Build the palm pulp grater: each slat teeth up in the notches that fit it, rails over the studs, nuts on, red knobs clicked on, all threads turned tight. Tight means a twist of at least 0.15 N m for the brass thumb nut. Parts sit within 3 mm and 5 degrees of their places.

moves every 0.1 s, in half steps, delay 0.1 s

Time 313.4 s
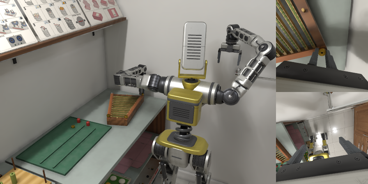C525 R647634646500600500590500456110e671594579 L508723721500600500577500563023e470664659

L501500498500604500500
L501500498500604500500
L501500498500596500512
L501500498500560500500
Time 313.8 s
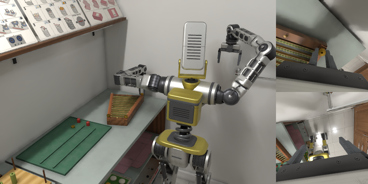C525 R647634646500600500590500456110e671594579 L508723720500600500599500483034e470664659

hold
hold
L497500501500492500500
L498500499500456500500
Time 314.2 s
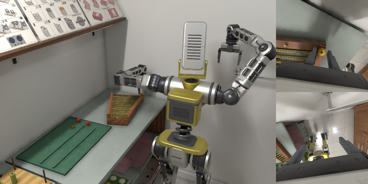C525 R647634646500600500590500456110e671594579 L508723720500600500597500476035e470664659

L500500500500418500500
L500500500500400500500
L500500500500396500500
L500500500500394500500
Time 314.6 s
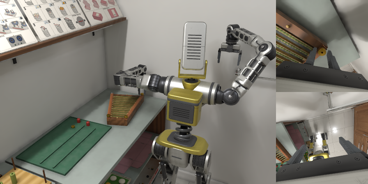C525 R647634646500600500590500456110e671594579 L508723720500600500590500544035e470664659

L500500500500394500500
L500500500500396500500
L500500500500396500500
L502500501501396498500
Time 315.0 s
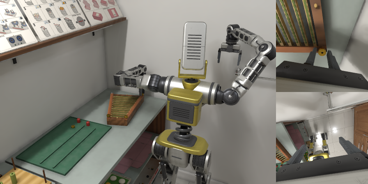C525 R647634646500600500590500456110e671594579 L508723720500600500532500595035e470665659

L502500501501396498500
L500500500500396500500
L500500500498396499500e501494503
L500502500500396500500
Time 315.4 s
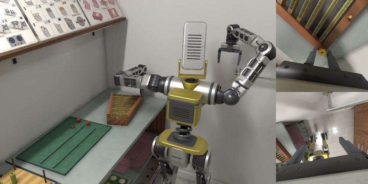C525 R647634646500600500590500456110e671594579 L508723720500600500455500589035e470664659

L500500500500394500500
L500500500500394500500
L500500500501396498500
L500500500501396498500
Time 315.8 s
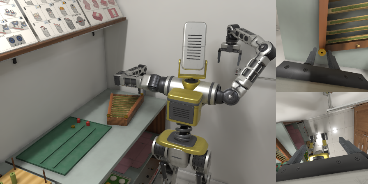C525 R647634646500600500590500456110e671594579 L508723720500600501405500530035e470664659

L498500499498396499500
L500500500498396499500
L500500500500396500500
L500500500500396500500
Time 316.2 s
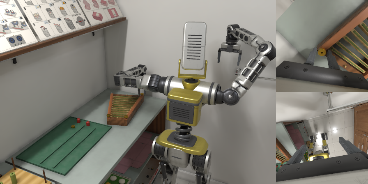C525 R647634646500600500590500456110e671594579 L508723720500600500412500453035e470665659

L500500500500396500500
L500500500500396500500
L500500500500396500500
L500500500501394498500
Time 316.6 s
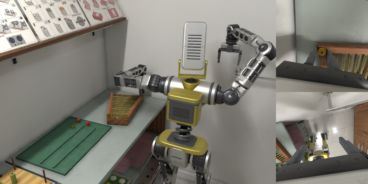C525 R647634646500600500590500456110e671594579 L508723720500600500471500404035e471666659

L500500500501394498500
L500500500500396500500
L500500500500404500465e501494503
L500500500500440500500
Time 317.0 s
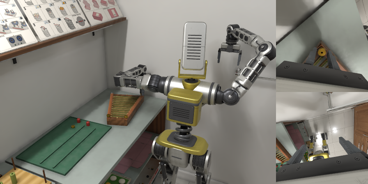C525 R647634646500600500590500456110e671594579 L508723720500600500546500411033e470665659

L500500500500478500500
hold
hold
hold
L500500500500544500500
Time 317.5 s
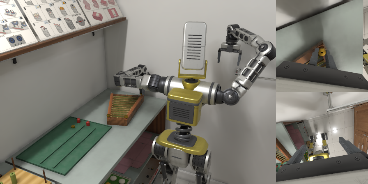C525 R647634646500600500590500456110e671594579 L508723720500600500555500416023e470665659

L500500500500588500500
L500500500500604500500
L501500498500604500500
L501500498500604500500
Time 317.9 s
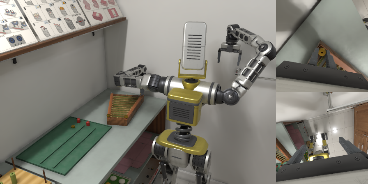C525 R647634646500600500590500456110e671594579 L508723720500600500495500400023e470665659

L501500498500606500500
L501500498500606500500
L501500498502604501500
L501500498502604501500
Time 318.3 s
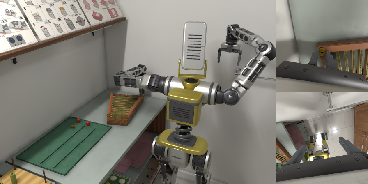C525 R647634646500600500590500456110e671594579 L508723721500600500426500433023e470665659

L501500498499606502500
L501500498499606502500
L501500498500604500500
L501500498499604502500
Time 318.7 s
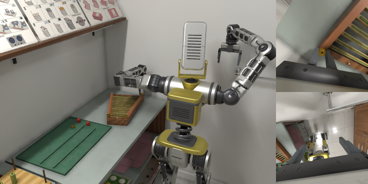C525 R647634646500600500590500456110e671594579 L508723721500600501400500506023e470665659

L501500498499604502500
L501500498500604500500
L501500498500606500500
L499500497501606503500
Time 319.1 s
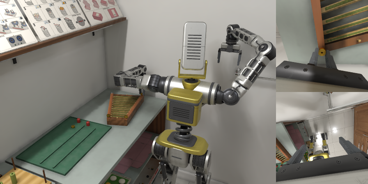C525 R647634646500600500590500456110e671594579 L508723721501600500427500568023e470665659

L500500500502604501500e499490502
L500500500500604500500
L500500500500604500500
L500500500502604501500
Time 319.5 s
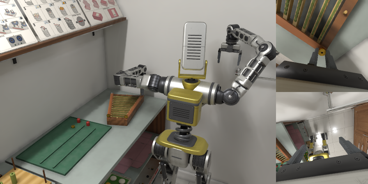C525 R647634646500600500590500456110e671594579 L508723720500600500498500600023e470664659

L500500500502604501500
L500500500500606500500
L500500500500606500500
L500500500502604501500
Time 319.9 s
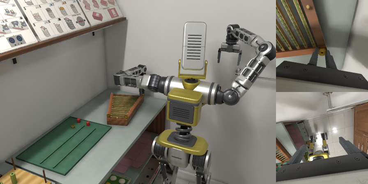C525 R647634646500600500590500456110e671594579 L508723720501600500577500564023e470664659

L500500500502604501500
L500500500500604500500
L500500500500598500512
L500500500502562501500
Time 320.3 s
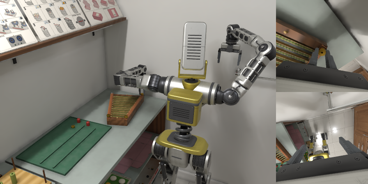C525 R647634646500600500590500456110e671594579 L508723720500600500600500501023e470664659

hold
L500500500500502500500
L500500500500492500500
L500500500500456500500
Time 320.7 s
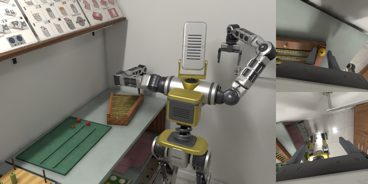C525 R647634646500600500590500456110e671594579 L508723720500600501597500474035e470664659

L500500500500416500500
L500500500498398499500
L500500500498396499500
L500500500500396500500
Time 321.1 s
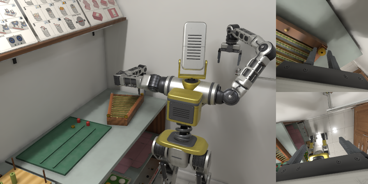C525 R647634646500600500590500456110e671594579 L508723720500600500597500526035e470664659

L500500500500396500500
L500500500500396500500e498494499
L500500500500396500500
L500500500500396500500
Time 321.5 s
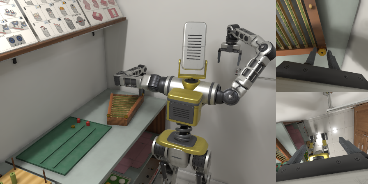C525 R647634646500600500590500456110e671594579 L508723720500600500541500591035e470664659

L500500500500394500500
L500500500500394500500
L500500500501396498500
L500500500501396498500
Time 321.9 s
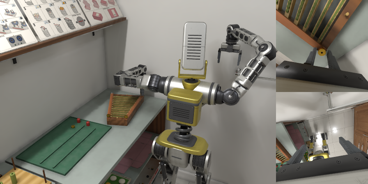C525 R647634646500600500590500456110e671594579 L508723720500600500473500596035e470664659

L500500500500396500500
L500500500498396499500
L500500500498396499500
L500500500500396500500
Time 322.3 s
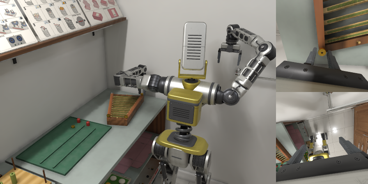C525 R647634646500600500590500456110e671594579 L508723720500600500413500548035e470665659

L500500500500396500500
L501500498500396500500
L500500500500394500500
L500500500501394498500e498494499
